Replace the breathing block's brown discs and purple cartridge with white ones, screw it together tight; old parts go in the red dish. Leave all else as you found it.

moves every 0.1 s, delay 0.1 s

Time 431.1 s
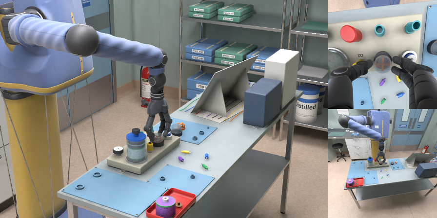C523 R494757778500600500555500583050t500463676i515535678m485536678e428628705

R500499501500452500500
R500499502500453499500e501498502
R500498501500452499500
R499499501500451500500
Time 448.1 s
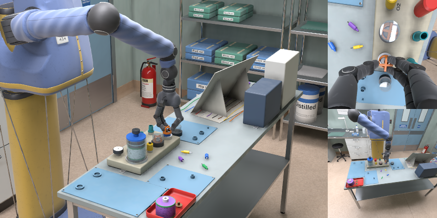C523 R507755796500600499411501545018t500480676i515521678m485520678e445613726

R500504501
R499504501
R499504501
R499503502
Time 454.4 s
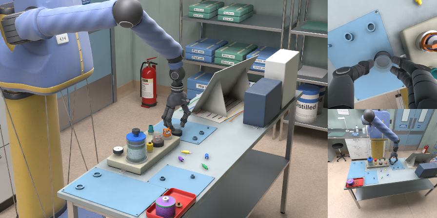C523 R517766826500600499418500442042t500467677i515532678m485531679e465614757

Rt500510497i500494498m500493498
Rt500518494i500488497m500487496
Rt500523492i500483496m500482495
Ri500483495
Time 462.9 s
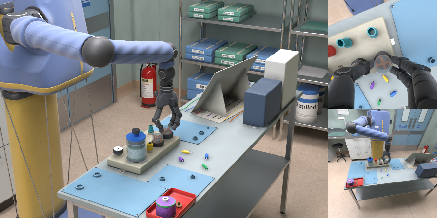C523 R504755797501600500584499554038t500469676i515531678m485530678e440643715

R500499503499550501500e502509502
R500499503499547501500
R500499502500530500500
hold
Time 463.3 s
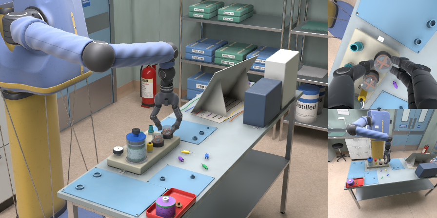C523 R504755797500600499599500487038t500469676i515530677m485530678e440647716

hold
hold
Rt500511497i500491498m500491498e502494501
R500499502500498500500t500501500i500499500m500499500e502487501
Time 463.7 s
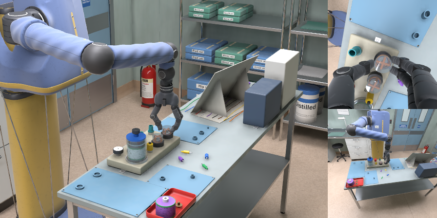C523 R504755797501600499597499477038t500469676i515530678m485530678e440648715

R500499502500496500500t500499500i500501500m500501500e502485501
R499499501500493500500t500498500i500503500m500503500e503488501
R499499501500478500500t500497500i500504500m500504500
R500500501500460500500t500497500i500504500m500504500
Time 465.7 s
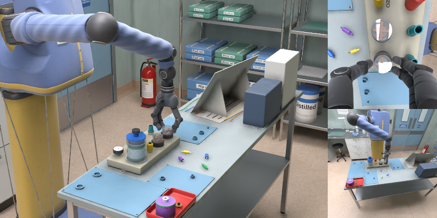C523 R505756797500600499413501550050t500463677i515536678m485536678e444621723

R500498502500449500500
R499498502500449500500
R499499502500449500500e503484509
R499499501500449500500
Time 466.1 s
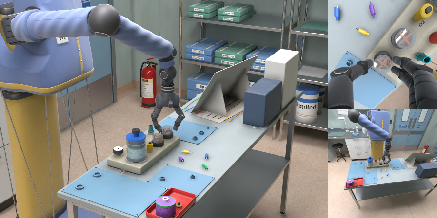C523 R505756797500600499402500480050t500463677i515536678m485536678e446614726

R500498502500449499500
R499498502500449500500e503484510
R499499501500449500500
R499498502500449500500e503483512
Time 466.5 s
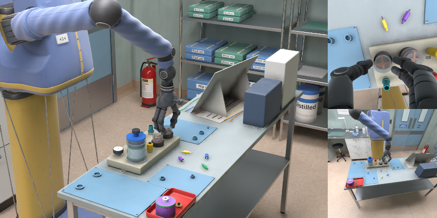C523 R505756797500600499441499419050t500463677i515536678m485536678e447607731

R499499502500448500500
R499498501500458500500e503486512
R499499501501478500500
hold
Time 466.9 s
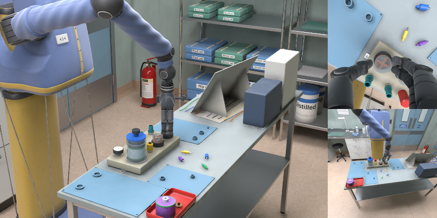C523 R505756797500600499507499400050t500463677i515536678m485536678e448599737

R499499501500500500500
hold
R500499502500501500500t500506500i500495500m500495500
R500499502500502500500e499510493
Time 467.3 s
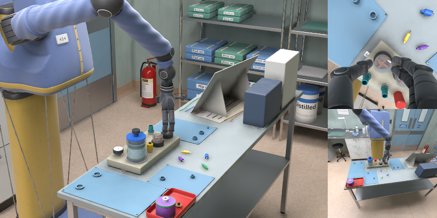C523 R505756797500600499512499401050t500463677i515536678m485536678e448599737

R500499502500503500500m500495500e498513490
R499499501500503500500t500500499i500495500m500495500e498515490
R499499501500503500500t500508498i500495499m500494499e499513492
R499499501500504500500t500517495i500489497m500488497
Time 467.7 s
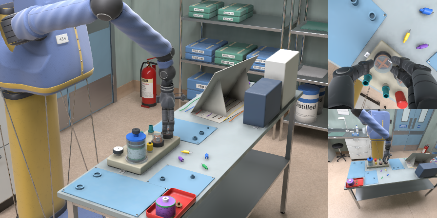C523 R505756797500600500509500400042t500467677i515532678m485532678e447602734

R500499502499514500500t500524492i500485495m500484495
R500499502499533500500
R500499501500547500500t500523492i500484495m500483495
R500499500500552500500e496521487
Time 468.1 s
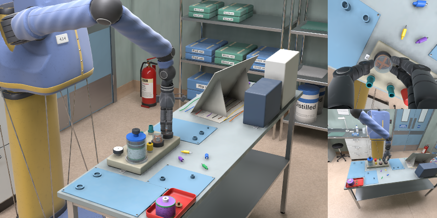C523 R505756797500600499486499401039t500469676i515531678m485531678e447606732

R500499500500551500500
R500499501499551500500i500484496
R500499501499551500500e497519489
R499499501500551500500
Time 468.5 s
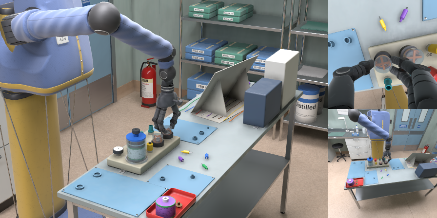C523 R505756797500600499423500436039t500469676i515530677m485530678e445614726

R499499501500551500500e496517490
R499499501500551500500
R499499501499550500500e499516495
R499499501499548500500e500508498
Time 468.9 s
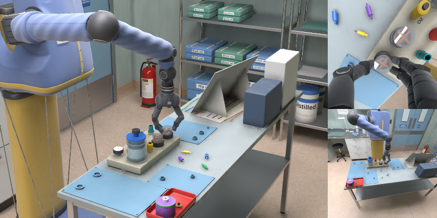C523 R505756797501600500400501505039t500469676i515530678m485530678e444621723

R499499501500546500500
R498499501500546500500e498511496
R498499501500549500500
R498499502500550500500
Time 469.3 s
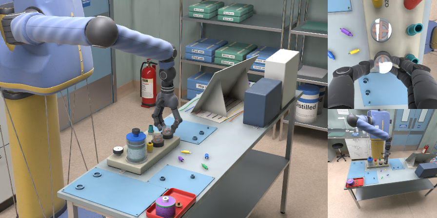C523 R505756797501600499425501566039t500469676i515530678m485530678e443625721

R498499502500551500500e497516494
R499499502500551500500
R499499503500551500500
R499499503500551500500e498517496
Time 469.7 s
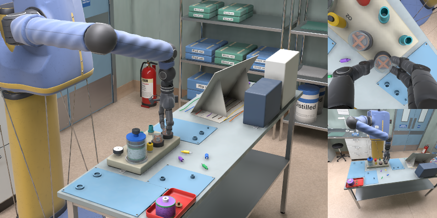C523 R505756796501600499489501599039t500469676i515530678m485530678e442631719

R499499503500550500500
R499499503500550500500
R499499503500551500500e498515497
R500499503500551500500
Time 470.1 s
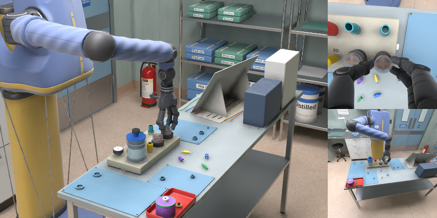C523 R505756796501600499557500582039t500469676i515530678m485530678e441638717

R500499503500551500500
R500499503500551500500
R500499503500551500500
R501499503500547500500
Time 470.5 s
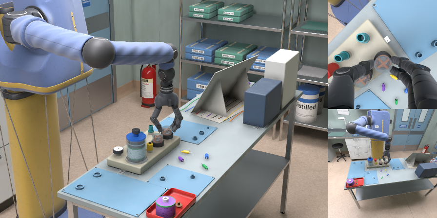C523 R504756797501600499598500522039t500469676i515530678m485530678e440644716

R501499503500530500500e500503500
R501499502500512500500
hold
hold
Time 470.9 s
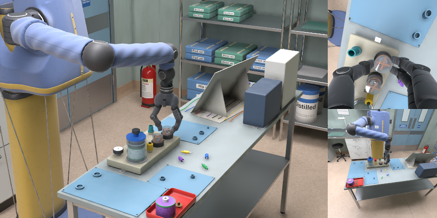C523 R504756797501600499597499477039t500469676i515530678m485530678e440646716

R501499502500498500500t500517495i500488496m500487496e502495501
R501499502500497500500t500506499i500496499m500496499
R501499502500496500500t500499500i500501500m500501500e502486502
R500499502500493500500t500498500i500502500m500502500e502484502
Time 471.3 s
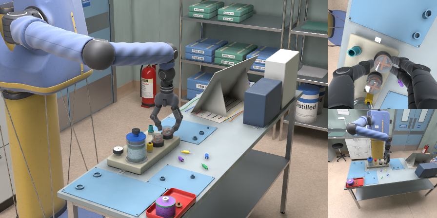C523 R505756797500600499598499478039t500469677i515530678m485530678e441644716

R500498502500478500500t500497500i500503500m500503500
R500499501500461500500t500497500i500504500m500504500
R500499500500452500500e501488502
R500498500500450500500t500498499
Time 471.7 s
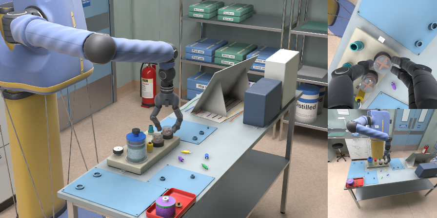C523 R505756797500600499600500508046t500465677i515533678m485534678e442639717

R499498501500450500500t500499500
R499498501500449500500t500499500e501487502
R500499501500449500500
R501499501500448500500e502483504
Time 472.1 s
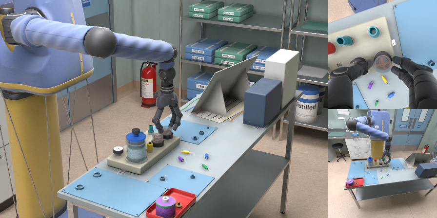C523 R505756797500600499569500572050t500463676i515535678m485536678e442633718

R500499501500448500500
R500498501500448500500
R500498501500449500500e502486505
R500499501500452500500e501494502
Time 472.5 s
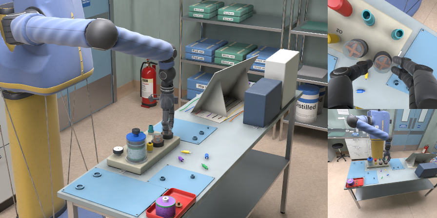C523 R505756797500600499502501600050t500463676i515536678m485536678e443626721

R500499502500454500500
R500499501500452500500
R500499502500450500500e502487505
R500498503500449500500
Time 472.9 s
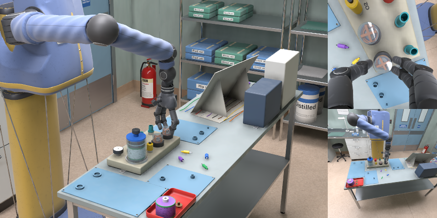C523 R505756796500600499437501578050t500463676i515536678m485536678e444622723

R500499502500448500500e503483508
R500498502500448500500
R499499502500448500500
R499498501500448500500e502484508
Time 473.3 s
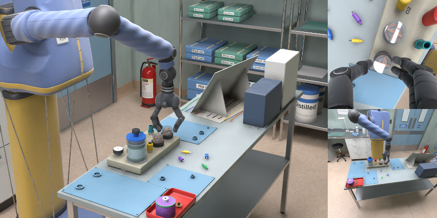C523 R505756797500600499401500515050t500463676i515536678m485536678e446615726

R500499502501448500500
R500498502500449500500e503482511
R499499502500449500500
R499498502500448500500e503481512
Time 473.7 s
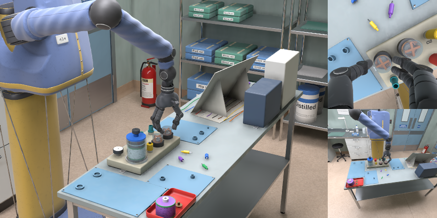C523 R505756797500600499417500444050t500463676i515536678m485536678e447608731

R499499502501448500500
R499498501500448500500e503482513
R498499501500448500500
R499499501500454500500e503485513
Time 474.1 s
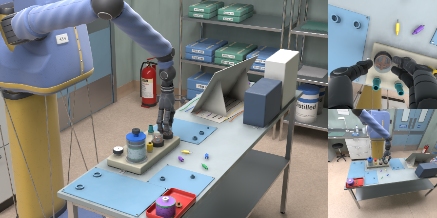C523 R505756797500600499478499403050t500463676i515536678m485536678e448600737

R499499501500473500500
hold
hold
R500499501500502500500t500501500i500499500m500498500e500508495
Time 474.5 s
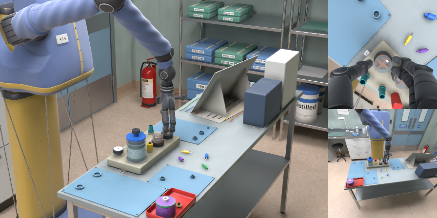C523 R505756797500600499520499402050t500463676i515536678m485536678e449595741

R500499502500503500500t500505500i500495500m500495500e499511491
R499499501500503500500
R499499501500503500500t500505500i500495500m500495500
R500499502500503500500t500499500i500495500m500495500
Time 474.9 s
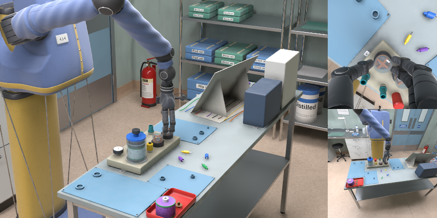C523 R505756797500600499517499402044t500466677i515532678m485532678e449597738

R500499502500507500500t500501500i500499500m500499500
R500499501500523500500t500509498i500494499m500493498
R500499501500540500500t500518495i500489497m500487496
R500500501500549500500t500523492i500484495m500482494e497520486
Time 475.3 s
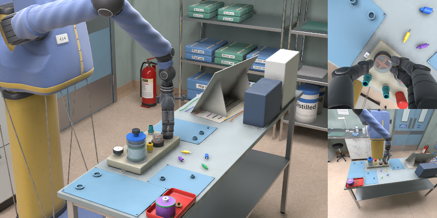C523 R505756797500600499502499400042t500467677i515531678m485531679e448599737

R500499501499551500500i500484495m500483495
R500499501499552500500i500483495m500483495
R500499501500552500500t500522493
R500499500500552500500e496519487
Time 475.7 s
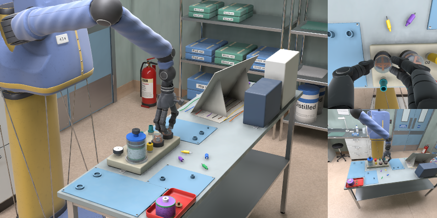C523 R505756797500600499436500424039t500469676i515530678m485530678e447607731

R500499500500551500500
R500499500499551500500
R500499500499552500500e497519490
R499499500500552500500
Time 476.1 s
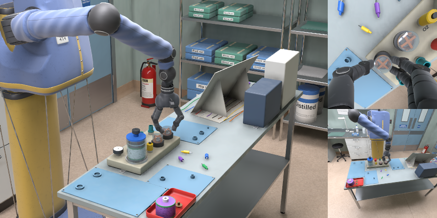C523 R505757797501600499401501487039t500469676i515530678m485530678e445615726

R499499500500551500500
R499499500500551501500e497518492
R499499501499551501500
R498499501499552500500
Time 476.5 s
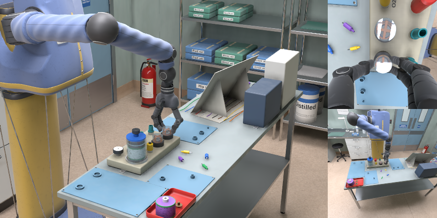C523 R505757797501600500418501557039t500469676i515530678m485530678e444622722

R498499501500552500500e497517494
R498499501500551500500
R498499501500551500500
R498499502500551500500e498517496
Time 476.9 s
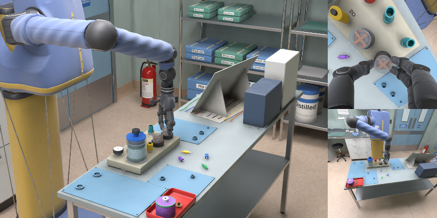C523 R505757796501600499479501598039t500469676i515530678m485530678e443629720

R498499502500551500500
R498499502500551500500
R498499502500552500500e498517497
R499499503500552501500
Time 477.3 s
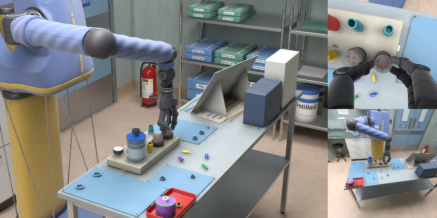C523 R505757796501600499550500587039t500469676i515530678m485530678e441636717

R499499503500551501500e499515498
R499499503500551500500
R499499503499551500500
R499499503500551500500
